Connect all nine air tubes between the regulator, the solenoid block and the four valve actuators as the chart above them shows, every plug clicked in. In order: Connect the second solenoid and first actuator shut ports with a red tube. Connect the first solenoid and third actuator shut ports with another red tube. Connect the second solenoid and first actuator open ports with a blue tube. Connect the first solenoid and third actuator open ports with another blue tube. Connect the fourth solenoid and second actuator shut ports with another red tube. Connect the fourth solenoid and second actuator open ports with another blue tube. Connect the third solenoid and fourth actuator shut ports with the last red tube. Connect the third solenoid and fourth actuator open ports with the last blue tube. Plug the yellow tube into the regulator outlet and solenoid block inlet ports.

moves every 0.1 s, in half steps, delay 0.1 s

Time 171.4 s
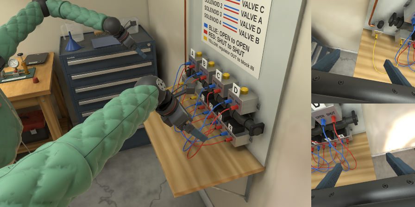C533 R521627408562576519529501404110e432566285 L471627576561577518529500404110e328566628

L542540452500500500460
L552550442500500498460e601492472
L563558443500502498460
L570562457500502498460
L570564479500500500474
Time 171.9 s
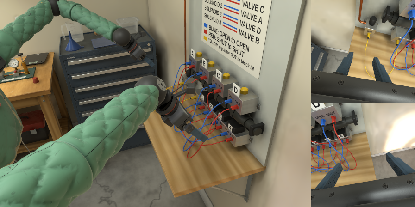C533 R521627408562576519529501404110e432566285 L484640564562576518528500404038e346565623

R496496501 L572566498e589526469
L575564513e581526470
L577564522e577528469
L578566526e578536467
L576566526e576540466
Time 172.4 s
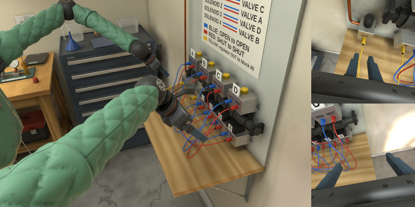C533 R521627408562576519529501404110e432566285 L504657565561577518529500404023e366570616

L571562523e572542465
L563556521e563540467
L547546517e552534471
L530530513
L515514508
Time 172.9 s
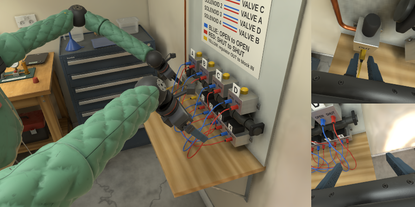C533 R521627408562576519529501404110e432566285 L521673569561577518529500404023e380578609

hold
hold
hold
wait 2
L498498501
L497498503
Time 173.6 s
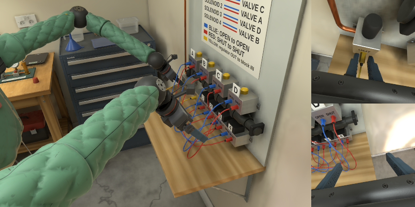C533 R521627408562576519529501404110e432566285 L522674570562577518529500404023e382580608

hold
hold
hold
L496498501
L494498501500500500477
hold
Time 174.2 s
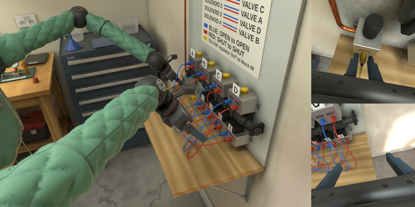C533 R521627408562576519529501404110e432566285 L522674570562577518529500404023e382580608

hold
hold
hold
L494498499
L492498498
hold
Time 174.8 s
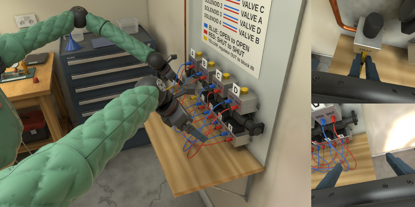C533 R521627408562576519529501404110e432566285 L522674570562576519529500404013e381580609

hold
L496496499
L502496500
L507498504
L513498505
hold
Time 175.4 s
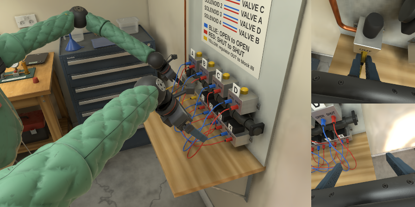C533 R521627408562576519529501404110e431566285 L522674570561577518529500404013e382580608

hold
L505498503
L500498502
L498498501
hold
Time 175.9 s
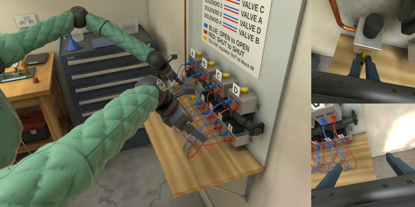C533 R521627408561576519529501404110e432566285 L522674570561577518529500404013e382580608

hold
L500498500500502498510
hold
hold
hold
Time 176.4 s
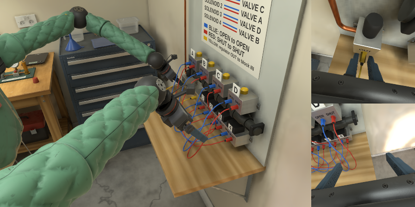C533 R521627408562576519529501404110e432566285 L522674570562577518528500404023e382581609

L488488499
L473470494e496486501
L455452490
L438436484
L427430479
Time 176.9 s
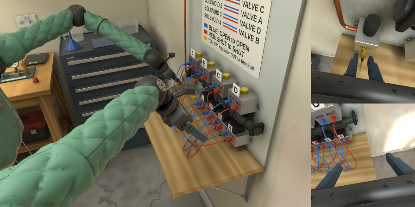C533 R521627408562576519529501404110e431566285 L517669569562576518528500404023e378577611

L421426478e454466520
L421428480e455466518
L421426480e453470518
L422428484e451476517
L418426491e442478519
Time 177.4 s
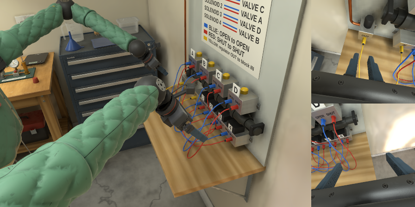C533 R521627408562576519529501404110e432566285 L499652564562576518528500404023e362569618

L420426508500500502540e433480522
R496496501498502500500 L422430527500500502540e425486524
L430436543500500500540e423496523
L435444557500498500540e421502523
L450456554500500502540
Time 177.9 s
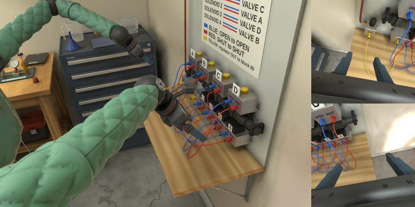C533 R521627408562576518528500404110e432566285 L479634567562576518528500404063e341564624

R500498500 L463468543500500502540
L478478526500500500540
L489488512500500500540
L495494503500500500540
L498496500500500500527
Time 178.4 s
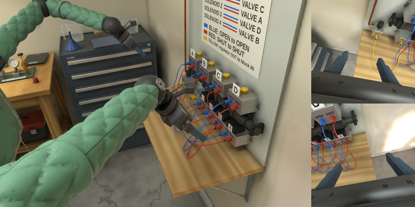C533 R521627408562577518528500404110e432566285 L471627576562577518528500404083e328566628

hold
hold
hold
hold
L499498498
hold
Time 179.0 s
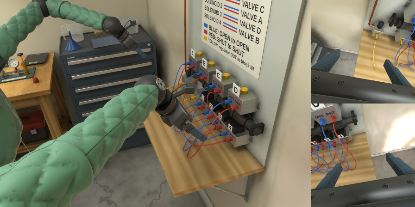C533 R521627408562577518528500404110e432566285 L471627576562577518528500404110e327566628

hold
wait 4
L497496497
hold
hold
hold
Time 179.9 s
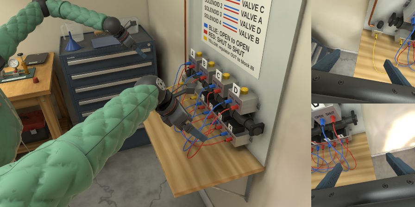C533 R521627408562577518528500404110e432566285 L471627576562577518528500404110e328566628

hold
hold
hold
hold
hold
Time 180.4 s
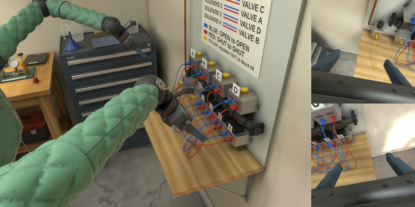C533 R521627408562577518528500404110e432566285 L471627576562577518528500404110e328566628

hold
hold
hold
hold
hold
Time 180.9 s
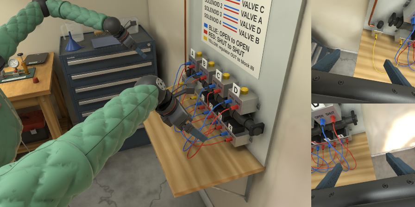C533 R521627408562577518528500404110e432566285 L471627576562577518528500404110e328566628

done
